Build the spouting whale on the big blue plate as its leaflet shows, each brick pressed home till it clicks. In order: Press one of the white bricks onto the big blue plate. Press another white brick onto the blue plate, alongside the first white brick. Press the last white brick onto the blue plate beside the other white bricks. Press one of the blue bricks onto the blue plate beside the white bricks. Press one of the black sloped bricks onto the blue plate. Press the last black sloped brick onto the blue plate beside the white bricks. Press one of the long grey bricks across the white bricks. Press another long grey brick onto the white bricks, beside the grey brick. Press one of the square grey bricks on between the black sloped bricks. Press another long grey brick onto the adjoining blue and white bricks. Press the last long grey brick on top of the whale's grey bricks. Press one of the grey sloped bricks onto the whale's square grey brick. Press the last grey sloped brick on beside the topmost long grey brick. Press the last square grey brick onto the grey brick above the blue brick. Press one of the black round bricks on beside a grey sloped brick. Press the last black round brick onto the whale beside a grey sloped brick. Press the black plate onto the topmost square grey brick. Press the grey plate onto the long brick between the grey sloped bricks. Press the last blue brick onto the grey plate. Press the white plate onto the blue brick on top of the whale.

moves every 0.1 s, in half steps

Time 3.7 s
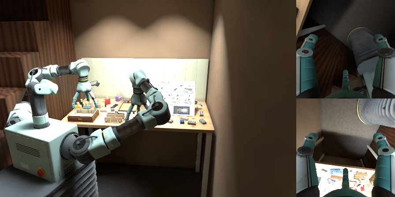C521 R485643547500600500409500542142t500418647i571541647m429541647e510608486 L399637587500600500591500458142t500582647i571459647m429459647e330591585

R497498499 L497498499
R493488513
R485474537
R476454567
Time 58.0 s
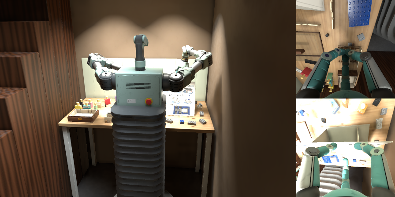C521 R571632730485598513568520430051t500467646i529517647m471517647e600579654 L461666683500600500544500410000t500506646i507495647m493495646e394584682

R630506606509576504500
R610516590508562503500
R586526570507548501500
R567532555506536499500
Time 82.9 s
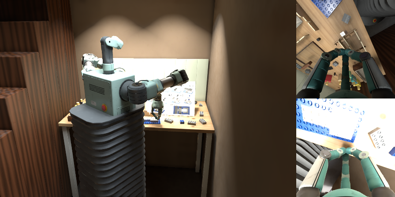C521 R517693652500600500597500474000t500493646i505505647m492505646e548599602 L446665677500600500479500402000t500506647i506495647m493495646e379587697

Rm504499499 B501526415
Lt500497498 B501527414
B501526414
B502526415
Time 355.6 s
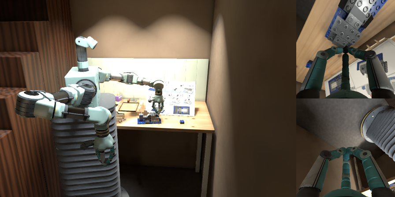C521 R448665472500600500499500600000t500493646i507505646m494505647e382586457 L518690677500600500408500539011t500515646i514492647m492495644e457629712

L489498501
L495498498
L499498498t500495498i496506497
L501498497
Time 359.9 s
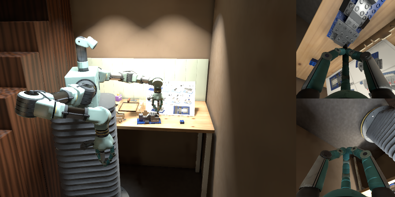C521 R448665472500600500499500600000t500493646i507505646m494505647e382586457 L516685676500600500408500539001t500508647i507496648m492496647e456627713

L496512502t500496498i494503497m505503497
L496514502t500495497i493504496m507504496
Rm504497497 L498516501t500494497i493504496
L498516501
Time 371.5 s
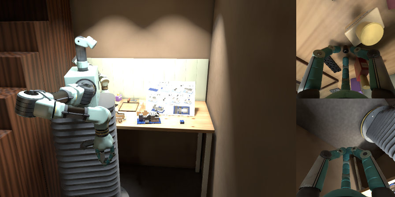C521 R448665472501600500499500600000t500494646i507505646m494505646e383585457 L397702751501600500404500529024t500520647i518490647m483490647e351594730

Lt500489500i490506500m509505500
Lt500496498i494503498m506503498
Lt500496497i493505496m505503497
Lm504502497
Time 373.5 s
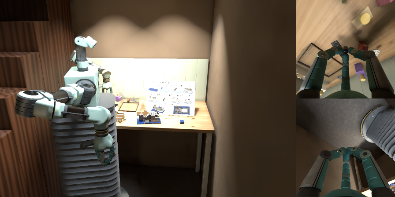C521 R448665472501600500499500600000t500494646i507505646m494505646e383585457 L405681748501600500407500536010t500515647i513492647m492495645e348585726

L642434444498534501500t500493497i494508496m502502499
L657460439498540501500
L663478436498544501500i494508496
L665490432500546500500
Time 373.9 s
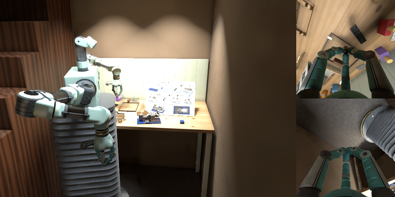C521 R448665472501600500499500600000t500494646i507505646m494505646e383586457 L430674738500600500417500556010t500515647i513492647m492496645e362589734

L663496429500548500500
L661498423499550498500
Rm504498498 L657498416499552498500
L651498408499554498500
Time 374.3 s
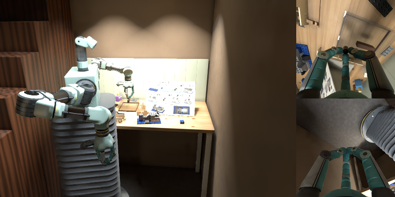C521 R448665472500600500499500600000t500494646i507505646m494505646e383586457 L456674726500600499436500577010t500515647i513492647m493496645e386603741

L646496399502554499500
L639496390502554499500e667574479
L634496381502554499500e671554465
L627496375500552500500
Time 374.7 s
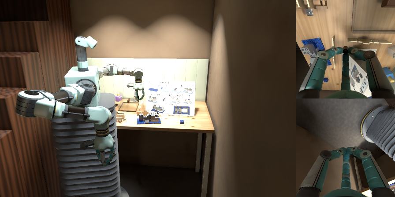C521 R448665472500600500499500600000t500494646i507505646m494505646e382585457 L479674708500600500462500592010t500515647i513492647m493496645e413617738

L621496369499550498500
L615496366499548498500
L611496361501546497500
L609498362502544499500
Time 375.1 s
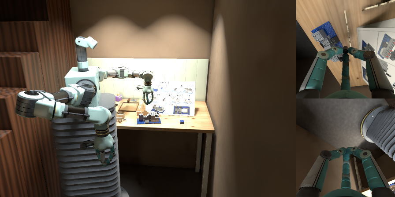C521 R448665472500600500499500600000t500494646i507505646m494505646e382586457 L499674686500600500488500599010t500515647i513492647m493496645e439621728

L607500363502540499500
L599512374500532500500
L583526391499526498500
L556540426499516498500
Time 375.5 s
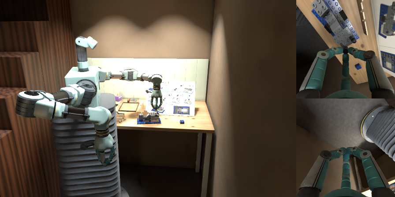C521 R449666472500600500499500600000t500494646i507505646m494505646e382586457 L515677666499600500507500600010t500515647i513492647m493496645e459622712

L529546460499510498500
L511538486
L501526497
hold
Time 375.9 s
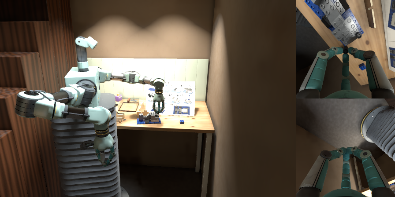C521 R448665472501600500499500600000t500494646i507505646m494505646e382586457 L518683662499600500510500600010t500515647i513492647m493496645e463626706

hold
Rt500504499
hold
hold
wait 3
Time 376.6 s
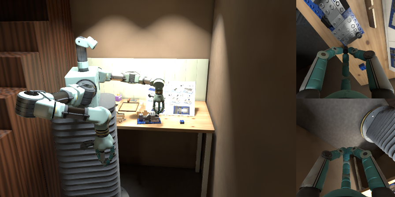C521 R448665472500600500499500600000t500494647i507506646m494506647e382586457 L518683662500600500509500600010t500515647i513492647m493496645e463626706

hold
Rt500503498 L496498505m501502499
hold
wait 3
L496502502
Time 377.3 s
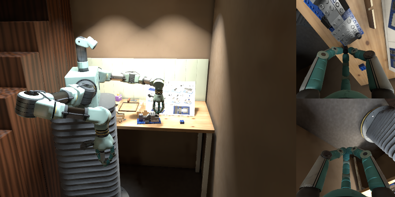C521 R448665472500600500499500600000t500494646i507506646m494506647e382586457 L517683663500600500509500600010t500515647i513492647m492496645e463626707

L495508503
L495516503
L495520503
L497522504
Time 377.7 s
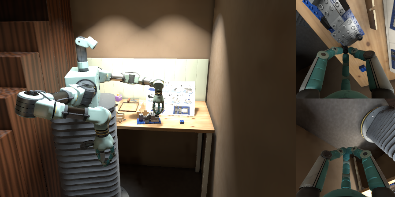C521 R448665472500600500499500600000t500494646i507506646m494506647e382586457 L517685663500600500509500600010t500515647i513492647m492496645e462628707

L499520503
L499516503
L497512504
L497508504
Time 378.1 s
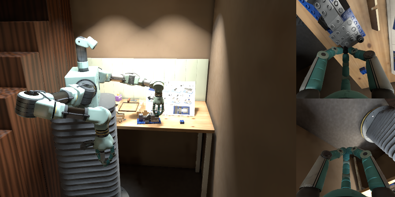C521 R448665472500600500499500600000t500494646i507506646m494506647e382586457 L517689663500600500509500600010t500515647i513492647m492496645e462630706

L497508504
L500504504
hold
L498500505
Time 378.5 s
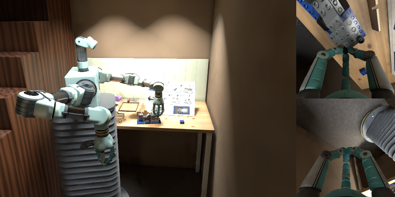C521 R448665472500600500499500600000t500494646i507506646m494506647e382586457 L517690663500600500509500600010t500515647i513492647m492496645e462630706

Rm505497498
L494498505t500494498i495507497m500501500
L492498502t500495498i495506497m499500500
Rt500504498 L493498499
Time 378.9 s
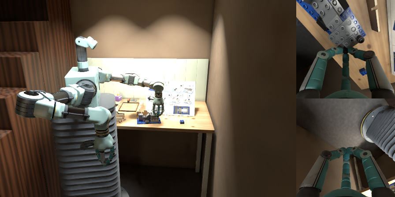C521 R448665472500600500499500600000t500494646i507506646m494506647e382586457 L517690664500600500509500600010t500515647i513492647m492496645e461630707

L495500496
L500500496m502500499
L503498496
L505498502
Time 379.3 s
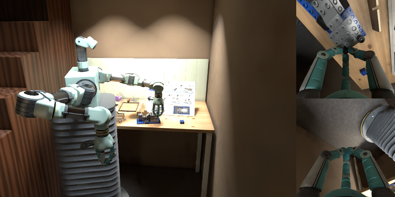C521 R448665472500600500499500600000t500494646i507506646m494506647e382586457 L517690663500600500509500600010t500515647i513492647m492495645e462630706

L505498504i495507497m501501500
L500498509
L495498507
L489498506t500494497
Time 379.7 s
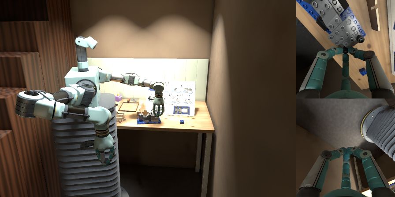C521 R448665472500600500499500600000t500494646i507506646m494506647e382586457 L517690664500600500510500600010t500515647i513492647m492496645e462630706

L489498501i494508496
L493498499m501501499
L499498498
hold
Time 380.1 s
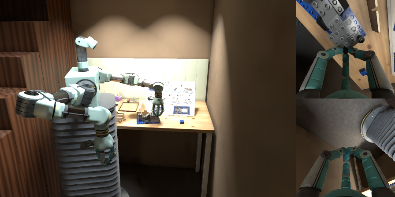C521 R448665472500600500499500600000t500494646i507506646m494506647e382586457 L517690664500600500509500600010t500515647i513492647m492496645e461630707

L502498499
hold
hold
hold
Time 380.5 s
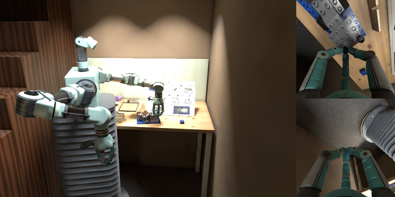C521 R448665472500600500499500600000t500494646i507506646m494506647e382586457 L517690663500600500509500600010t500515647i513492647m492496645e461630706

L498500501
L498502501
L498506501
L496506502
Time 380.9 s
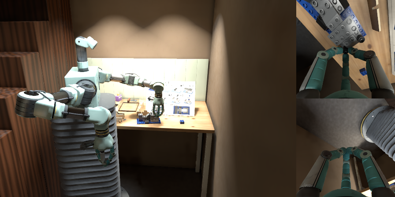C521 R448665472501600500499500600000t500494646i507506646m494506647e382586457 L517690663500600500509500600010t500515647i513492647m492496645e462630706

L496508502
L496508502
hold
hold
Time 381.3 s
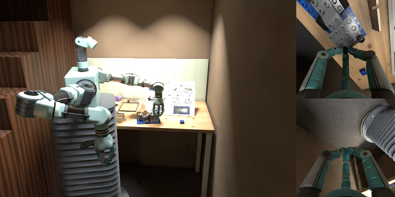C521 R448665472501600500499500600000t500494646i507506646m494506647e382586457 L517690663500600500509500600010t500515647i513492647m492496645e462631706

L496506502
L496502502
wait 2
L496500502t500495498i495506497
Lt500498499i498502499
L496498502t500501500i501500500m499500500
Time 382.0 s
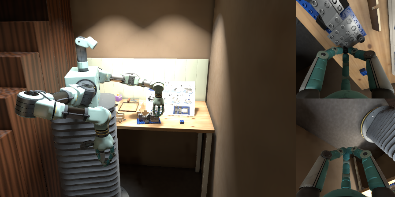C521 R448665472500600500499500600000t500494646i507506646m494506647e382586457 L517690663500600500510500600010t500515647i513492647m492496645e462630706

L496496502t500502500i502499500m498499500
L496488502t500503500i503499500m497498500
L496478502m497498500
Rm504497497 L496468502m497498501
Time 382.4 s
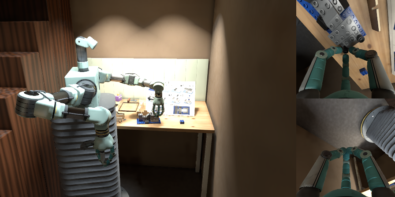C521 R448665472500600500499500600000t500494646i507506646m494506647e382586457 L517689663500600500509500600016t500519647i516490647m489494645e462630707

L496464502m496498501
Rt500503498 L496472502m496498501
Lm497498501
hold
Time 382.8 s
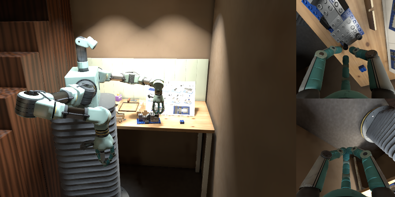C521 R448665472501600500499500600000t500494646i507506646m494505646e382586457 L517685663500600500509500600020t500519647i516490647m485492646e462627707

Lm499499501
hold
Li500501499
Lt500494500i494504499m505502500
L497498504i495503500
L496498505t500494500i495502500m505503500
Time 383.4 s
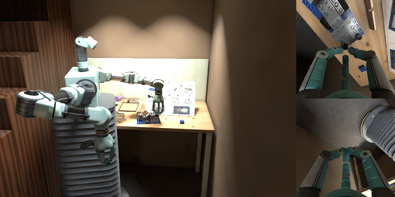C521 R448665472500600500499500600000t500494646i507505646m494505646e382586457 L517685663500600500509500600013t500515647i513493647m487492647e462627707

L494498505t500494500i495503500m505503500
L491500505t500494500i495503500m505503500
L491500505499500498500t500494500i495503500m505503500
L493502504t500495500i495503500m505503500
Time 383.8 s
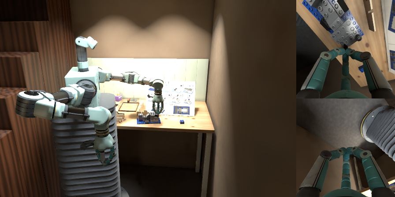C521 R448665472500600500499500600000t500494646i507505646m494505646e382586457 L516685664500600500509500600001t500508647i508495647m493495647e461627708

L495506503t500495497i494504496m506504496
L496510502t500494497i493504496m507504496
L496514502t500494497m507504496
L498514501
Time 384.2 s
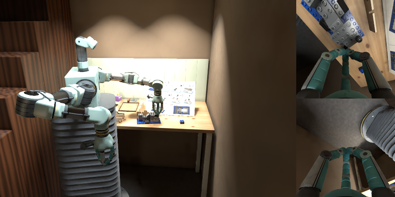C521 R448665472500600500499500600000t500494646i507505646m494505646e382586457 L516687664500600500509500600000t500507647i507496647m494496647e461628708

L498514501
L496516502t500490495i488507493m512508493
L497514504t500481489i477514483m523514483
L496516505t500485492i482511488m518511488
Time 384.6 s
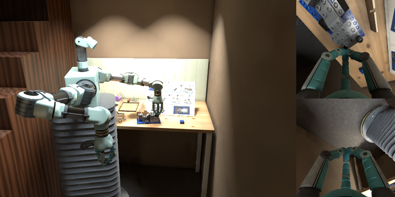C521 R448665472501600500499500600000t500494646i507505646m494505646e382586457 L516688664501600499509500600000t500506647i506496647m495496647e460629708

Lt500486492i483510489m516510489
Rt500504499 L497510504t500485492i482510488m517511488
L498500501t500484491i481511487m518511487
L498488501i480511487m519512487
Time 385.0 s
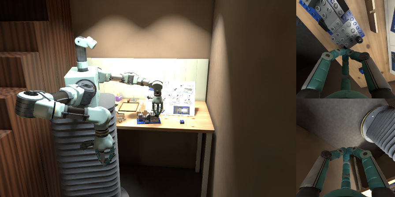C521 R448665472501600500499500600000t500494647i507506646m494506646e382586457 L516688664501600499509500600000t500506647i506497647m495496646e460629708

L498472501t500483490i479512486m520512486
L496464502t500482489i478512484m521513484
Lt500481489i478513483m522514483
Rt500503498 Lt500481488i477514482m523514482
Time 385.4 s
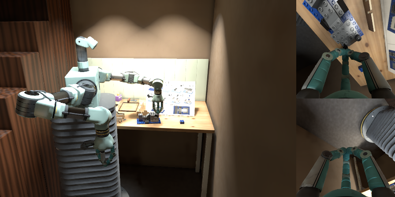C521 R449665472500600500499500600000t500494647i507506646m494506646e382586457 L516684664500600500509500600000t500506647i506497647m495496647e461627709

Lt500480488i476514481m524515481
Lt500479487i475515480m525515480
Lt500479486i474515479m526516479
Lt500478486i473516478m527516478
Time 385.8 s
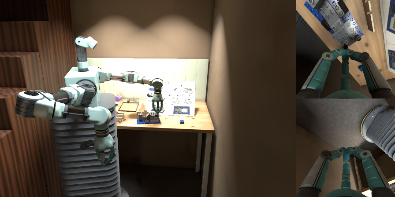C521 R448665472500600500499500600000t500494646i507506646m494506646e382586457 L516683664500600500509500600000t500505647i506497647m495496647e461626709

Lt500480487i475514480m524515480
Lt500486491i483510487m517510487
Lt500506502i499500499m500500499
Lt500538507i526484507m467480507
Lt500568503i556467504m446469504
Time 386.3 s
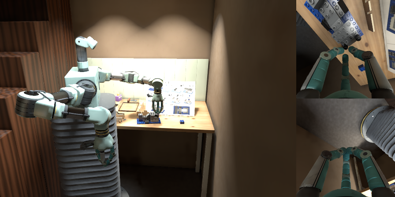C521 R448665472500600500499500600000t500494646i507506646m494506646e382586457 L516683664500600500509500600035t500529653i519488652m479487652e461626709

Lt500558499i556467500m448470501
Li538478494m466481495
Lt500517494i520489493m479488493
hold
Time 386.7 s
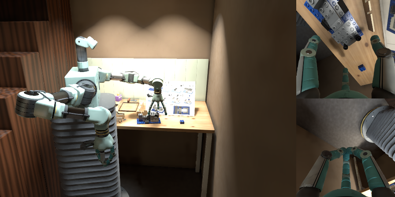C521 R448665472500600500499500600000t500494646i507506646m494506646e382586457 L516683664500600500509500600137t500577649i566461649m435462650e461626709

Lm494497497
Li502500499
L496484505t500487500i493504500m507505500
L489460510i490506500m510506500
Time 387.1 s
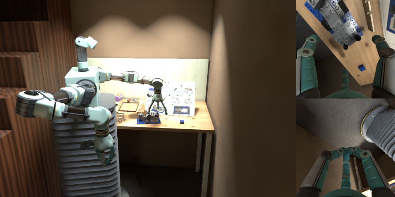C521 R448665472500600500499500600000t500494646i507506646m494506646e382586457 L516682664500600500509500600136t500575647i566462648m434462647e461626709

L470440529500494500500t500489499i491505499m509506499
L441436555499486498500t500493499i492505499m509505499
L413444579498476496500t500495500i491505500m509505500
L394454596497470495500t500495500i490506500m510506500
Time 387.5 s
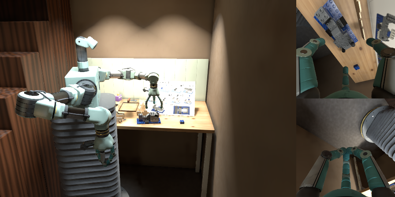C521 R448665472500600500499500600000t500494646i507506646m494506646e382586457 L507673673502600499501501600111t500565647i555468647m446469647e454621717

L386460602497464495500t500495500i490506500m511506500
L384464603497460495500t500494500i491505500m510506500
L384464603497456495500t500493500i490506500m510506500
L384464603497452495500t500492500i490506499m510506497
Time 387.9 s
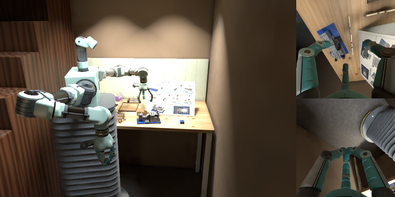C521 R448665472501600500499500600000t500494646i507506646m494506646e382586457 L488667690506600499479503598086t500557647i543475647m458476647e433619732

L386462602496450493500t500491500i490506494m510506493
L386464602498448492500t500491500i490506490m511506489
L384464603500446491500t500491499i495503494m505503494
L384464603501444493500t500488493i496502494m504502494
